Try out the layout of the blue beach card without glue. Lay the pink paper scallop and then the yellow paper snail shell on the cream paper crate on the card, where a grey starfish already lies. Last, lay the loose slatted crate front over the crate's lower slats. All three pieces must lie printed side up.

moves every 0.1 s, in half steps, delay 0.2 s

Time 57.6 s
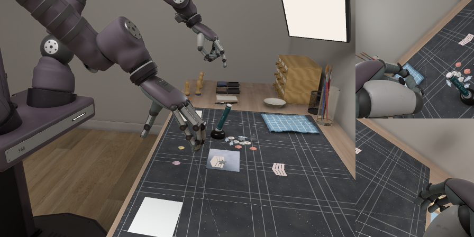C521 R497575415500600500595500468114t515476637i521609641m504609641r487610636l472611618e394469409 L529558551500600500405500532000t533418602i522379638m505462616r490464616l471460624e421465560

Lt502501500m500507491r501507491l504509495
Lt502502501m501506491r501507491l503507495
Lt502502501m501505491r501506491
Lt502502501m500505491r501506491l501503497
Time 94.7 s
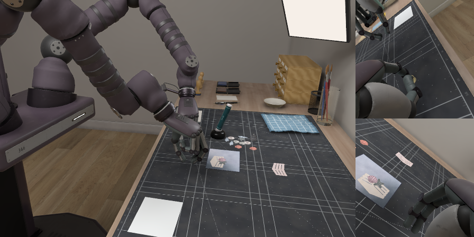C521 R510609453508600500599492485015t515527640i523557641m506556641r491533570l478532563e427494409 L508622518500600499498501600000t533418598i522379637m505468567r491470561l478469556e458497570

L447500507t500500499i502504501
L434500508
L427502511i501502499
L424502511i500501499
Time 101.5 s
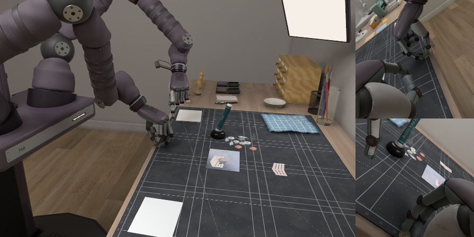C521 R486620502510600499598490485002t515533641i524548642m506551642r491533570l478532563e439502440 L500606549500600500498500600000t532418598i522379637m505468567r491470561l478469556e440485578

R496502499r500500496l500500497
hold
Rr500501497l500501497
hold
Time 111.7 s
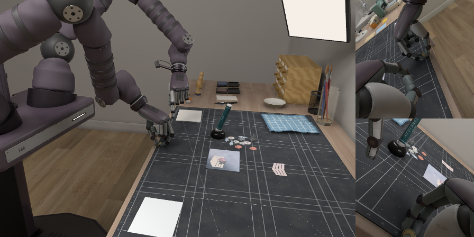C521 R486620502508600499599492485004t515533640i525550641m506554641r491533570l478532562e439502440 L500606549500600500498500600000t532418598i522379637m505468567r491470561l478469556e440485578

Rm500498500
Rr500500496l500501497
Rr500501497l500500497
hold
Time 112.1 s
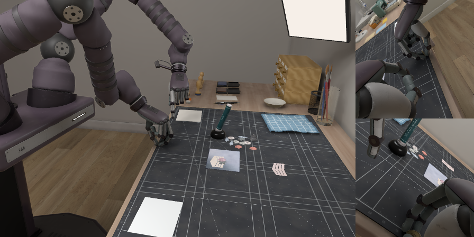C521 R486621502507600499599493485000t515535639i524549640m506550640r491533566l477533560e439502440 L500606549500600500498500600000t532418598i522379637m505468567r491470561l478469556e440485578

hold
hold
R498500499 Lt500500499
hold
R498498499
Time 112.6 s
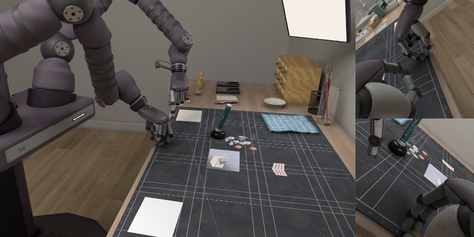C521 R486621502507600499599493485000t515535639i524549640m506550640r491534564l478533557e439502440 L500606549500600500498500600000t532418598i522379637m505468567r491470561l478469556e440485578

R498496499
R498492499
R498488499
R499484502
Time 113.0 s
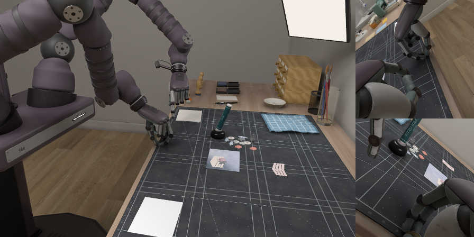C521 R486621502507600499599493485000t515535639i524549640m506550640r491534564l478533557e439502440 L500606549500600500498500600000t532418597i522379637m505468567r491470561l478469556e440485578

R497480501t500501500 Lt500500499
R497478501
hold
R498488499
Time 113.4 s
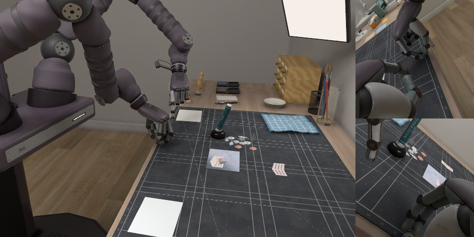C521 R486619503507600499599493485000t515536639i524549640m506550640r491534564l478533557e438500440 L500606549500600500498500600000t532418597i522379637m505468567r491470561l478469556e440485578

hold
hold
Lt500501499
hold
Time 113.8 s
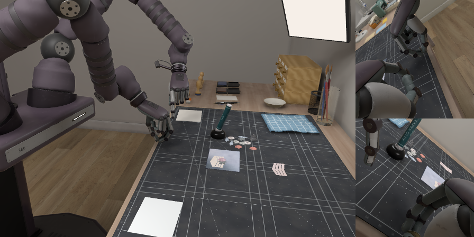C521 R486617503507600499599493485000t515536639i524549640m506550640r491534564l478533557e437499440 L500606549500600500498500600000t532418596i522379637m505468567r491470561l478469556e440485578

R499496497
R512484489501502503500
R529470479503502507500
R552464463503502514500 Lt500500499
R573466450504502519500
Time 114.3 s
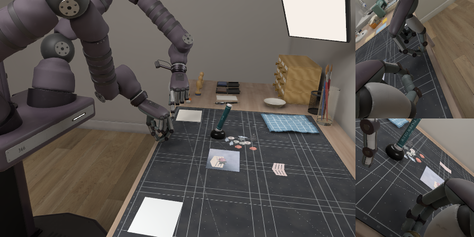C521 R487615501506600500599494484000t515536639i524549640m506550640r491534564l478533557e437498438 L500606549500600500498500600000t532419595i522379637m505468567r491470561l478469556e440485578

R590472438506502523500
R602478432506502523500
R608482426506502523500 Lt500500502
R612486424506502523500 Lt500499503
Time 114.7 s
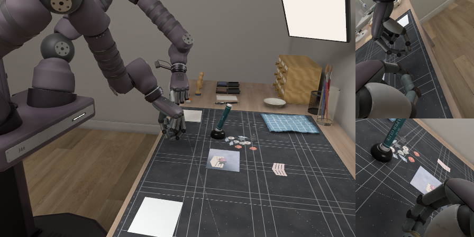C521 R500611493494600502598507483000t515536639i524549640m506550640r491534564l478533557e435496433 L500606549500600500498500600000t532419594i522379637m505468567r491470561l478469556e440485578

R613492422506502523500
R612498424506502523500 Lt500499502
R606502427506502523500
R597508433506502523500
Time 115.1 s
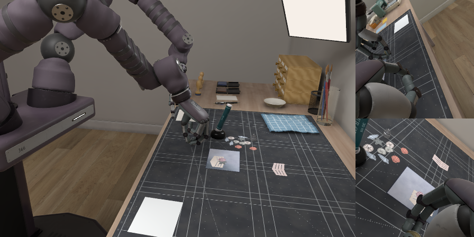C521 R517609481480598505596520482000t515536639i524549640m506550640r491534564l478533557e439503430 L500606549500600500498500600000t532418597i522379637m505468567r491470561l478469556e440485578

R581518441505502521500
R563524453503500517500
R539520468502500511500
R520510482
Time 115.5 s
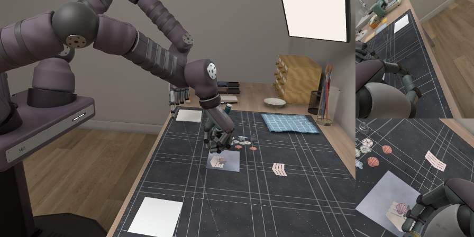C521 R531612472469595508593532482000t515536639i524549640m506550640r491534564l478533557e445517430 L500606549500600500498500600000t532418598i522379637m505468567r491470561l478469556e440485578

hold
hold
R498500499
hold
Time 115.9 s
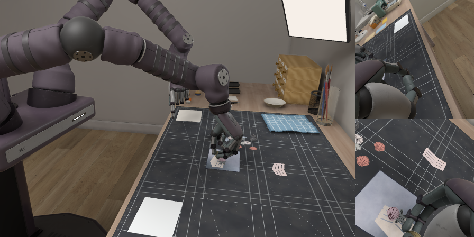C521 R534613470466594508592535482000t515536639i524549640m506550640r491534564l478533557e447522431 L500606549500600500498500600000t532418598i522379637m505468567r491470561l478469556e440485578

R500500500
R506508499
R513516499 Lt500500499
R516526498
R514530500
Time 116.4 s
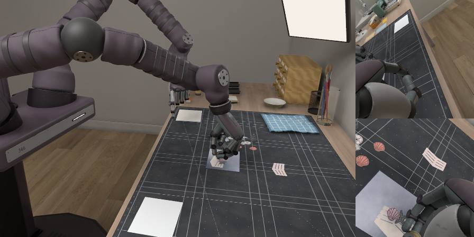C521 R534614470466594508592535482000t515536639i524549640m506550640r491534564l478533557e447523432 L500606549500600500498500600000t532418598i522379637m505468567r491470561l478469556e440485578

R508526498
R503518499
hold
R498502499
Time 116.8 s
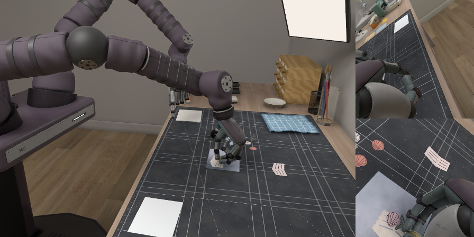C521 R537619470466594508592535482000t515536639i524549640m506550640r491534564l478533557e448528434 L500606549500600500498500600000t532418597i522379637m505468567r491470561l478469556e440485578

Lt500501499
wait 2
R498496499
R498492499 Lt500500499
Rt500499500i500501500m500501500
R498492499t500496500i500504500m500504500
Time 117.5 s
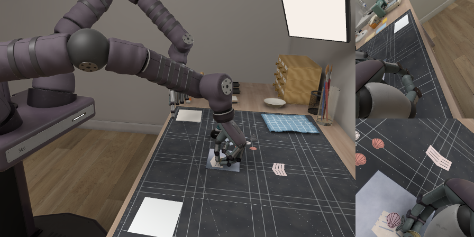C521 R537620470466594508592535482000t515536639i524549640m506550640r491534564l478533557e448528434 L500606549500600500498500600000t532419596i522379637m505468567r491470561l478469556e440485578

R496494499t500494500i500506500m500506500 Lt500500499
R497494498t500484501i500515501m500515501r500499503l500499503
R497494498t500486501i500513501r500499504l500499504
R498494499t500489500m500509500r500499505l500499504 Lt500500499
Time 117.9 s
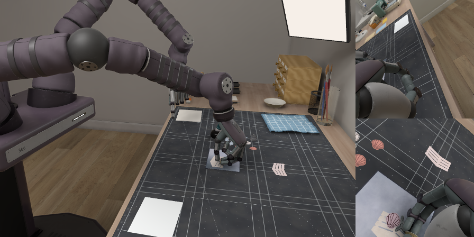C521 R537619470466594508592535482008t515531639i524554640m506555640r491534564l478533557e448527434 L500606549500600500498500600000t532419595i522379637m505468567r491470561l478469556e440485578

Rt500495500i500504500l500500503 Lt501500500
Rr500500502 Lt500500502
Lt500500503
Lt500499503
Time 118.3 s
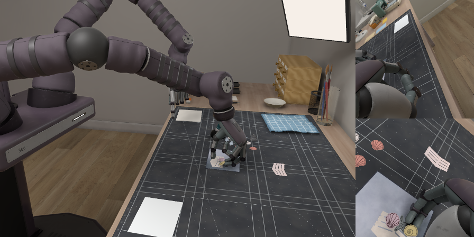C521 R537618470466594508592535482033t515518639i524566640m506566640r491532569l478532562e448527434 L500606549500600500498500600000t532419594i522379637m505468567r491470561l478469556e440485578

hold
hold
R495480497498500492500e496480485 Lt500500501
R495460494496500485500e485454475
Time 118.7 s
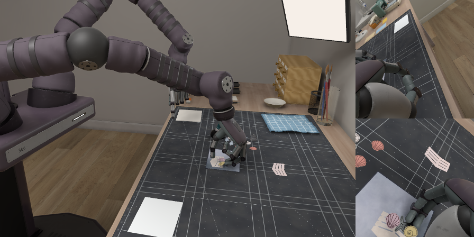C521 R537618470466594508592535482034t515517640i524566640m506566640r491533570l478532562e448527434 L500606549500600500498500600000t532418598i522379637m505468567r491470561l478469556e440485578

R490440486492500473500e473418465
R486432478490500464500
R483436472490500464500
R483446469493500471500
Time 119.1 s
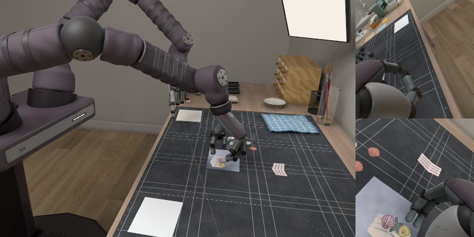C521 R537611468478597505596523481034t515517640i524566640m506566640r491533570l478532562e445517430 L500606549500600500498500600000t532418598i522379637m505468567r491470561l478469556e440485578

R485464475496500481500 Lt500500499
hold
hold
hold
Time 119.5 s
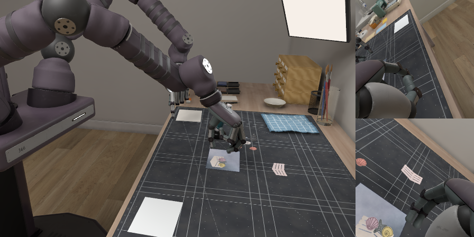C521 R536605464491600501598509480034t515517640i524566640m506566640r491533570l478532562e440506426 L500606549500600500498500600000t532418598i522379637m505468567r491470561l478469556e440485578

Lt500500499
hold
Rt509508500i497510500m498492500r500498495l501499495
Rt513523496i497513502m498488495
Rt513528491i497514502m498488495r500498495 Lt500500499
Rt511528489i499514501m500488494r500498495l500499498
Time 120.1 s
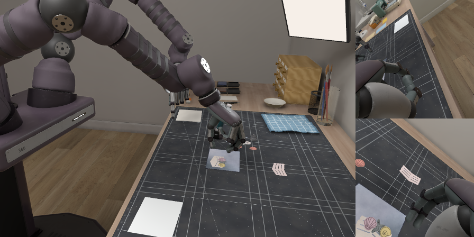C521 R536604464491600502598509480031t520521640i522571641m505562640r491531567l478531560e440505426 L500606549500600500498500600000t532418597i522379637m505468567r491470561l478469556e440485578

Rt506526485i500514500m500489493r500499496
Rt503524483i500514500m501489493l500500499
Rt501523482i500514499m500490493 Lt500500499
Rt500518484i500514498m500490492
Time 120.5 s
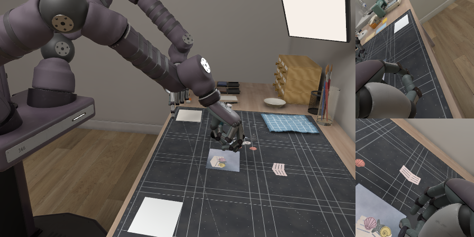C521 R536604464491600502598509480000t533557626i521590642m504546631r491529561l478530557e440505426 L500606549500600500498500600000t532418596i522379637m505468567r491470561l478469556e440485578

Rt500514488i501514498m500491492
Ri501514497m500491491
Rt500504498i501512497m500492491
Rt500501498i501510497m501492491
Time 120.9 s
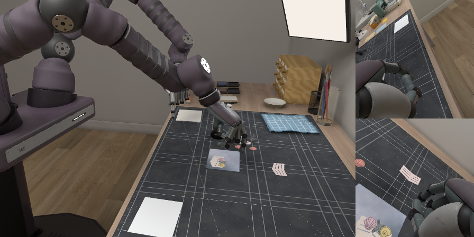C521 R536604464491600502598509480000t533579607i521608640m505534622r491529561l478531556e440505426 L500606549500600500498500600000t532419595i522379637m505468567r491470561l478469556e440485578

Rt500501496m501493491
Ri500504499m500493490 Lt500501499
Rm500494490
R499500497500498500500t500500499i500501500m500494490
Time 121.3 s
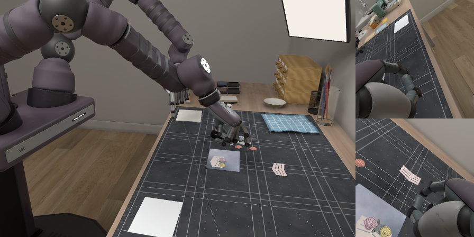C521 R536604464491600501598509480000t533582603i522620637m506524610r491529561l478531556e440505426 L500606549500600500498500600000t532419595i522379637m505468567r491470561l478469556e440485578

R512502489501494498500t500500499m500495490
R528506480499488497500m500496490 Lt500499502
R545512470500480493500m500497491 Lt500499503
R557516466501472491500m500499493
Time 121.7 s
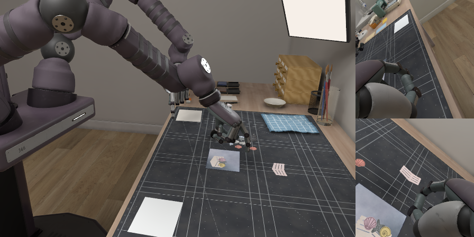C521 R537605463492600501598509482000t533582601i522621637m505517597r491529561l478531556e440507426 L500606549500600500498500600000t532419594i522379637m505468567r491470561l478469556e440485578

R562522462500466490500m500500495 Lt500499502
R562526462500466490500m500501496
R551532467500470490500m500502496
R538536473501476491500m500502496 Lt500500501
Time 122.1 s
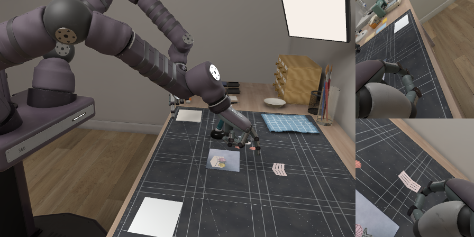C521 R546608458495600500600505497000t533582600i522621637m505516588r491529561l478531556e443515423 L500606549500600500498500600000t532418597i522379637m505468567r491470561l478469556e440485578

R523526484m500502496
R511514491501492496500t500500499m500502496
R502504497m500502496
Rm500502496
